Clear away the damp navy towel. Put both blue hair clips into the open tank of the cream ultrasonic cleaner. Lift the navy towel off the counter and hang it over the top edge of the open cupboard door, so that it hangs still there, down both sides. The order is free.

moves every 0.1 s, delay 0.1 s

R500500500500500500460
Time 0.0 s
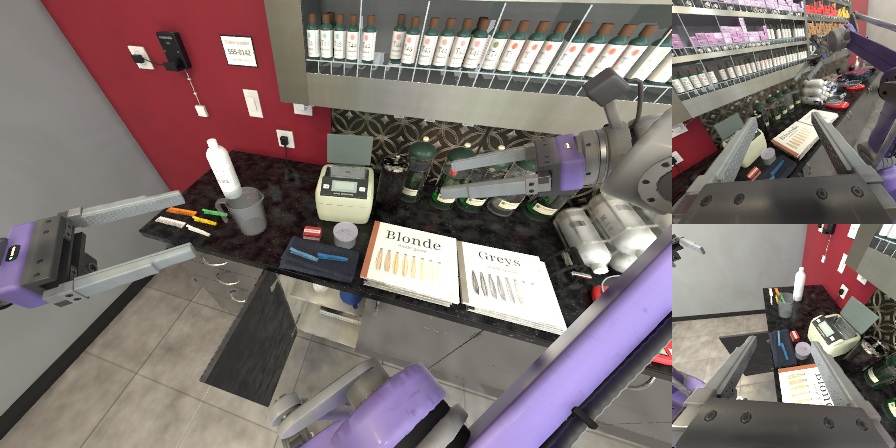C548 R546558327424550541549504587080e514560246 L454553298587507549548512413080e477558200

R500509506499499499460
R499524514497497498460
R497536522495495496462
R495542527495494495500
R491545528495494494500
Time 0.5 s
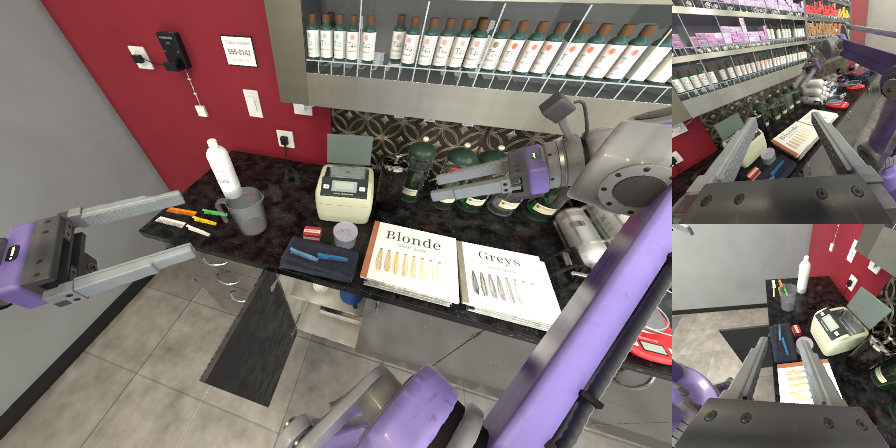C548 R545569334424555534545507589040e518559246 L454553298587507549548512413080e477558200

R487546527496494494500
R483545526497494494500
R480545524498494493500
R477544521498494493500
R474543519499495494500
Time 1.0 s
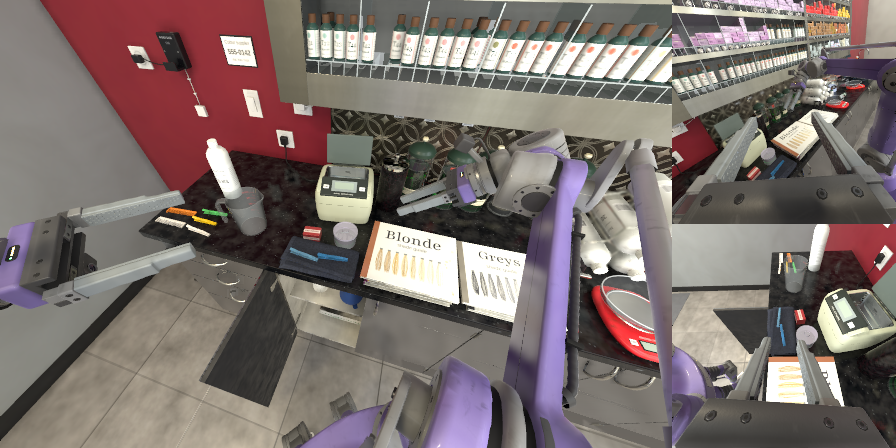C548 R536594348427565521534508593038e526558247 L454553298587507549548512413080e477558199

R472543516500495494500
R470543513500494494500
R468542510500494494500
R467542508501494495500
R466541505502495495500
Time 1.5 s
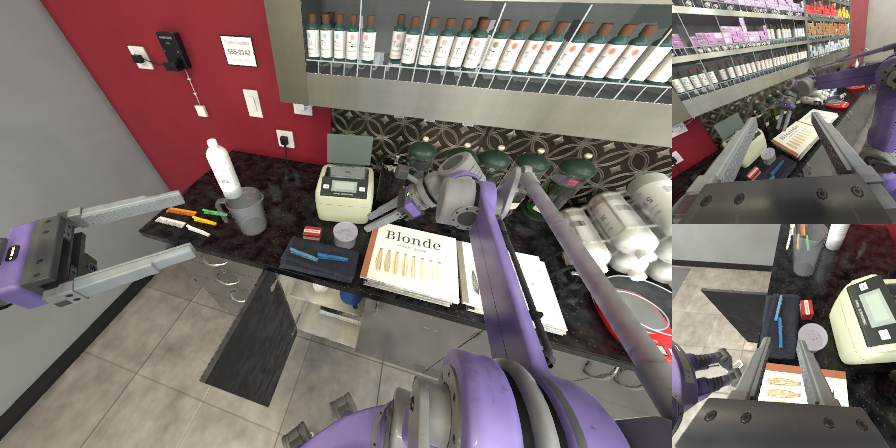C548 R520618356433573513525506597038e531557249 L454553298587507549548512413080e477558199

R467540503502495495500
R469537501502495496500
R473533500502496497500
R478526499501497498500
R482521498501497498500
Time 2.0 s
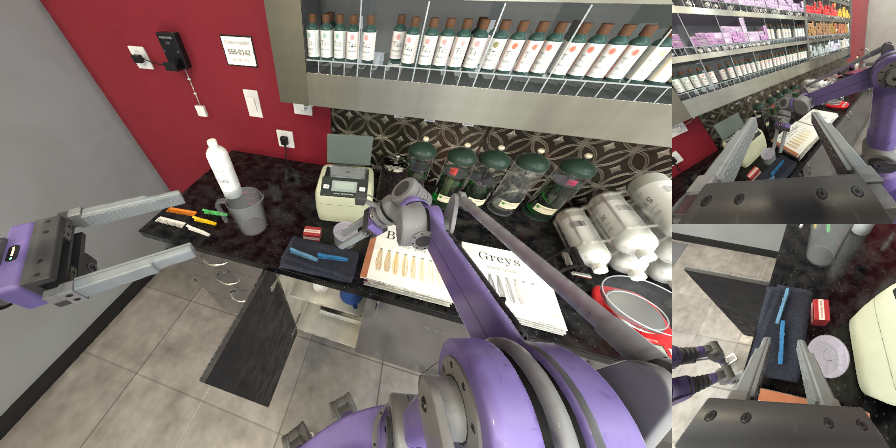C548 R503638357437577509516501599038e534557253 L454553298587507549548512413080e477558199

R488513498
R495505499
R500501500
hold
hold
R499506501
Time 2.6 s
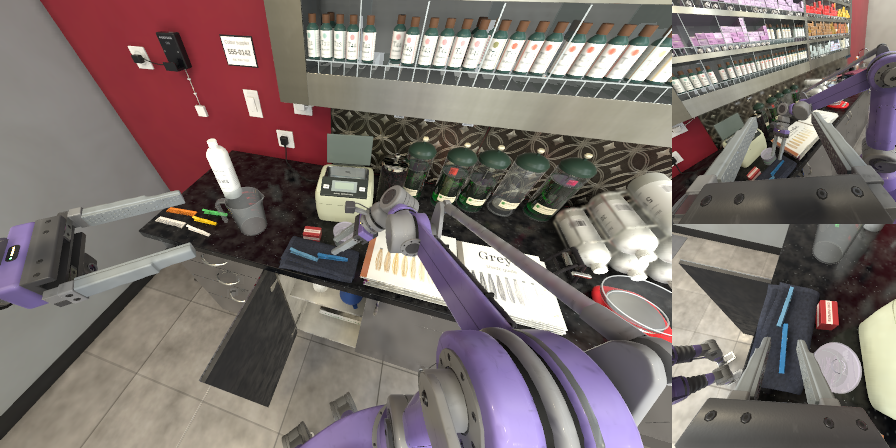C548 R499643356438578509514500599038e534557255 L454553298587507549548512413080e477558200

R496517501
R495523501
R495524501
R495522502501501499500
R496519501
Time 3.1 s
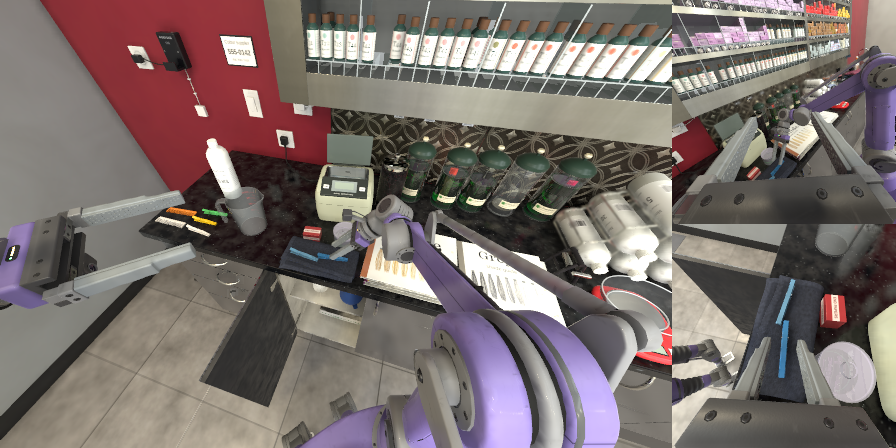C548 R497651357438578508514500599038e534557260 L454553298587507549548512413080e477558199

R497516501
R497513501
R498508500
hold
R500500500
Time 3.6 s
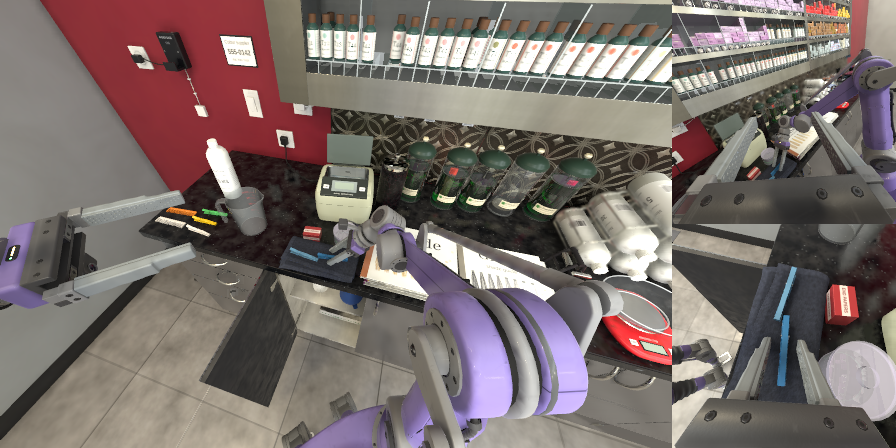C548 R495659357438578510515500599038e534558264 L454553298587507549548512413080e477558199

hold
R500500500500500500471
hold
hold
hold
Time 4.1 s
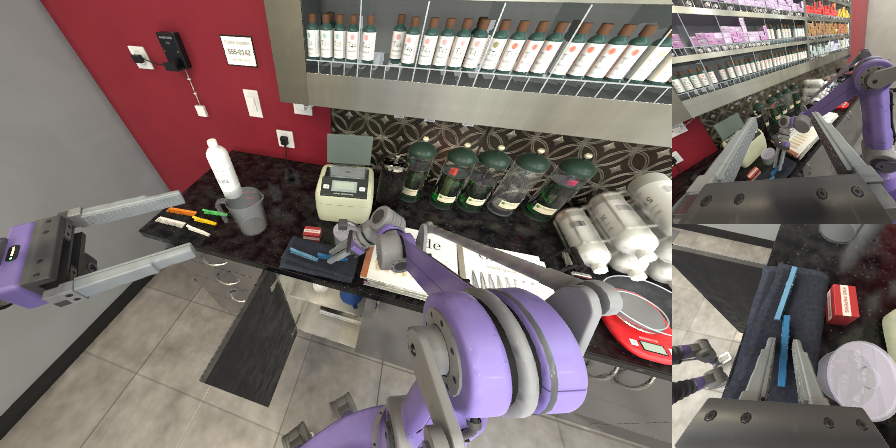C548 R495659357438578510515499599017e534558264 L454553298587507549548512413080e477558200

hold
R500500500500500500497
R500500500500500500497
R501493500500501500500
R503482499
R505470503501503499500
R506460512501504499500
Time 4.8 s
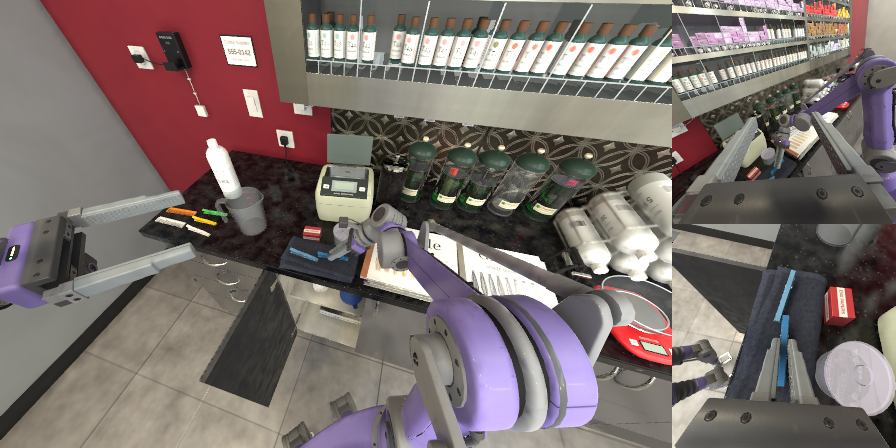C548 R496656357439578510516499599011e534557261 L454553298587507549548512413080e477558199

R506456522502504499500
R506457531502505499500
R506460537502505499500
R506463541502505499500
R506466544502505499500
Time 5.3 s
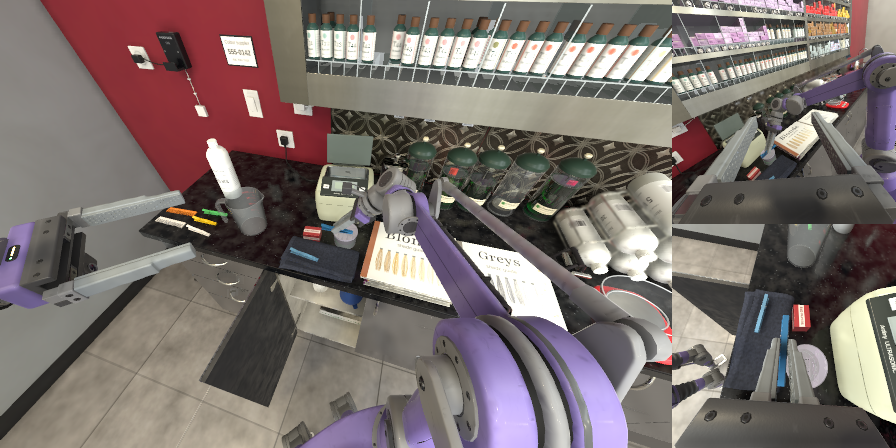C548 R499633370442579517524496597011e534557258 L454553298587507549548512413080e477558200

R505469546502505499500
R505473548502505499500
R505476550502505499500
R504481552502505499500
R504487554502505499500
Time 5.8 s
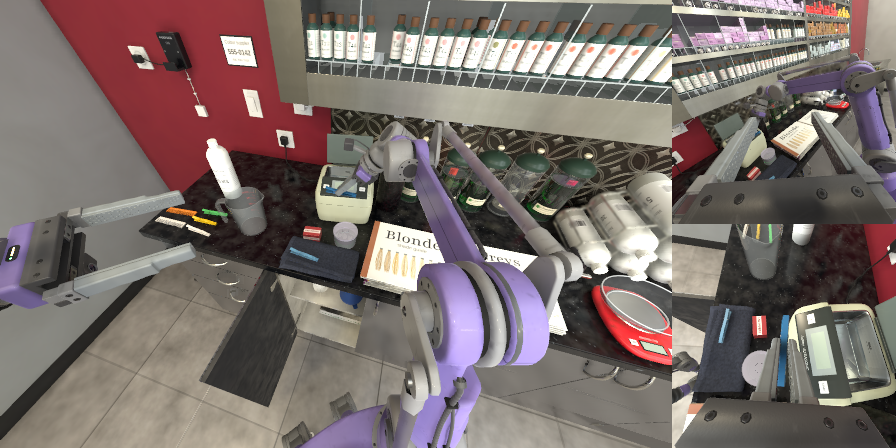C548 R502617395446580525532493594011e535561276 L454553298587507549548512413080e477558200

R503494554502505499500
R503501553502505499500
R502508548502505499500
R501514541502504499500
R501517531502503500500
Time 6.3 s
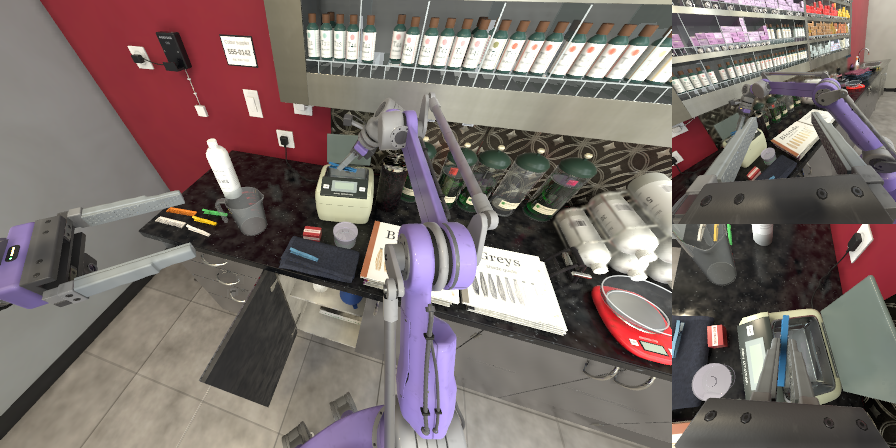C548 R504615423450581531540490591011e536573300 L454553298587507549548512413080e477558199

R501516523502503500500
R501511514
R500505505
hold
hold
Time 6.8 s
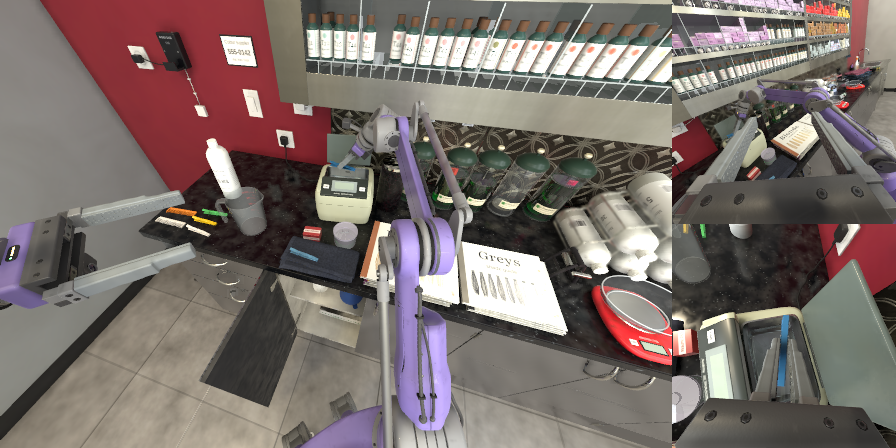C548 R504622434452580535544488589011e536580309 L454553298587507549548512413080e477558199

hold
R500502500499500499500
R500514499496499497500
R500526497492497496500
R501531496490497495500
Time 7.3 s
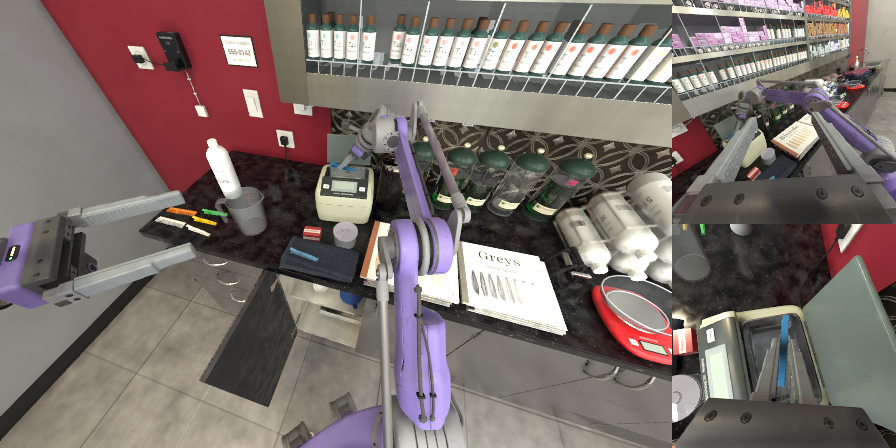C548 R504624434453582533543489590011e535581310 L454553298587507549548512413080e477558200

R501532496490497495500
R501529495492497495500
R501525496493497496500
R501520497494497496500
R500515498495498497500
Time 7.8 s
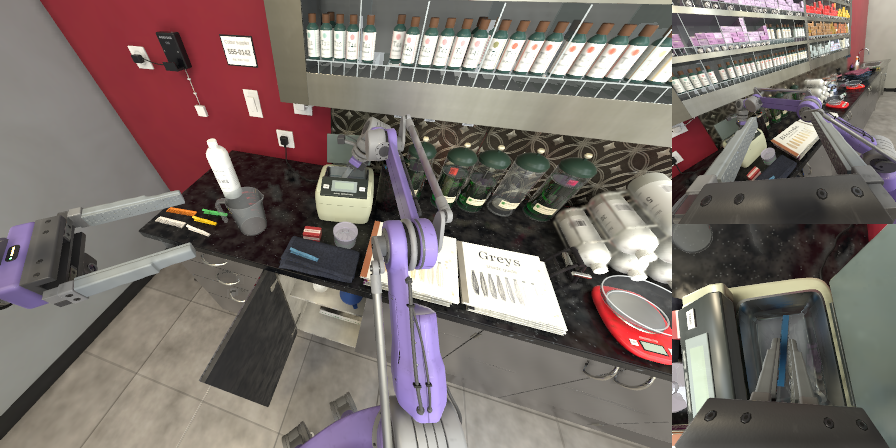C548 R505640432459590516537500593011e534590318 L454553298587507549548512413080e477558200

R500508498497499498500
R500503499
hold
hold
R500500500500500500511
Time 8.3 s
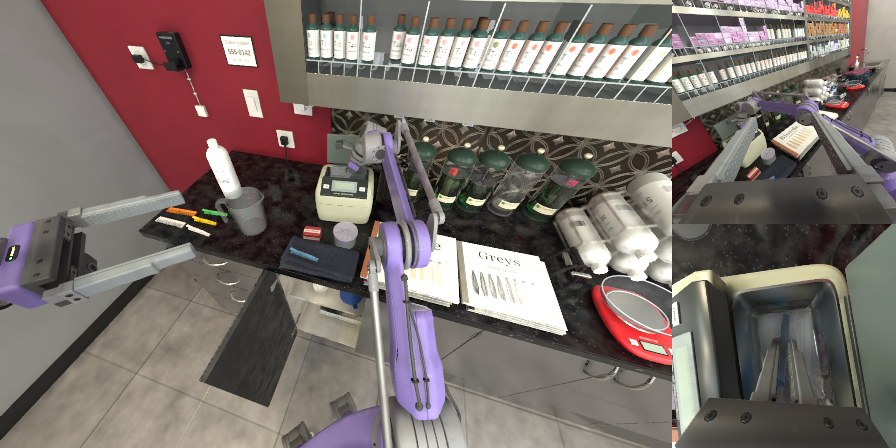C548 R505644431461592511535503593011e534594321 L454553298587507549548512413080e477558200

hold
hold
hold
R500497501
R500485503504502503500
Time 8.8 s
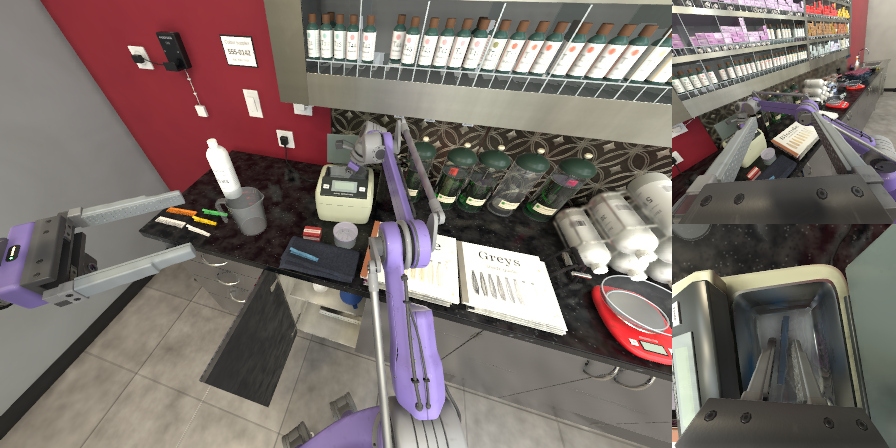C548 R505644431461592511535503593022e534594320 L454553298587507549548512413080e477558200

R500471505509503505500
R500458506513505507500
R498451505514505508500
R495452495511503507500
R491458481506501505500
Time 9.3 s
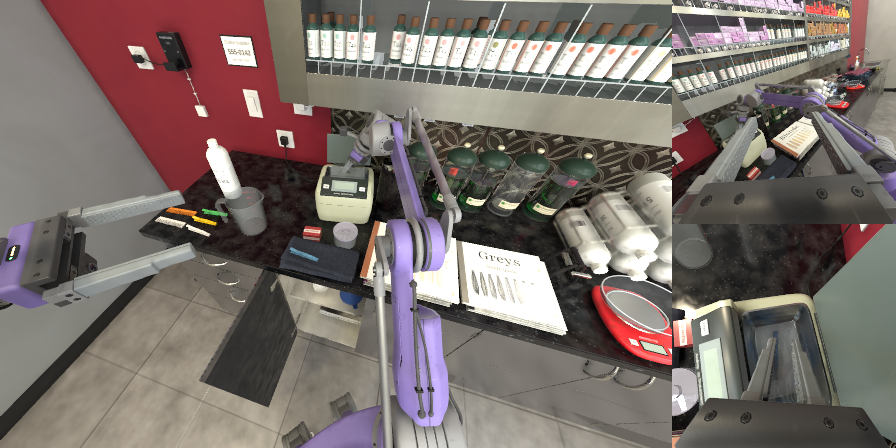C548 R505627433454584528541492591022e535584312 L454553298587507549548512413080e477558200

R487471465502500504500
R484484454500499503500
R483495448499499502500
R482502447498498502500
R482508448498498502500
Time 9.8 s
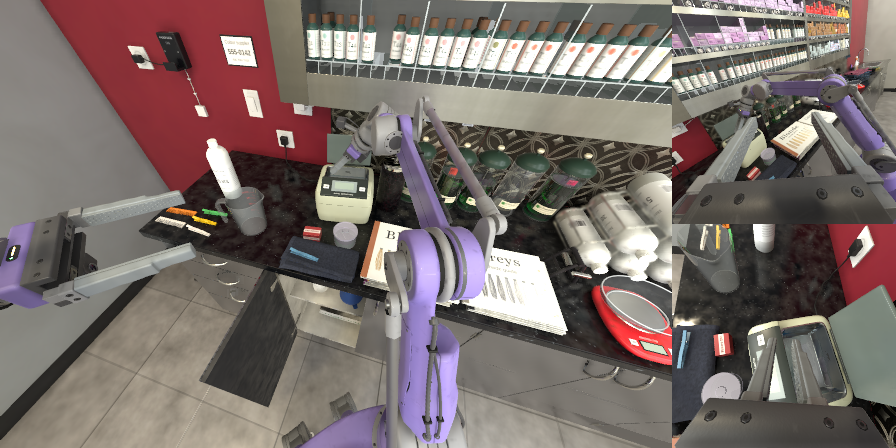C548 R498614414449579533542490590022e534567290 L454553298587507549548512413080e477558200

R483511449498498502500
R483514449498498502500
R483516450497498502500
R482519452497498502500
R483522453498498502500
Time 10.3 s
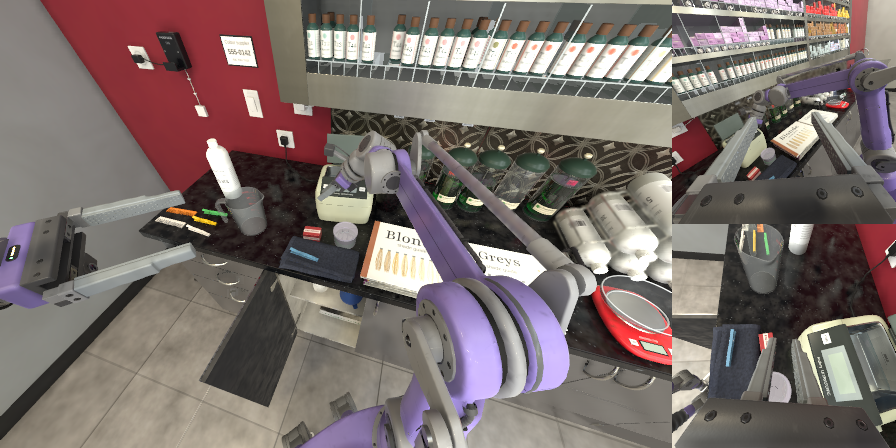C548 R488620386445578529540495592022e534558266 L454553298587507549548512413080e477558200

R483525455498498502500
R483526458498498502500
R485526466498498502500
R487526474
R489524484499499501500
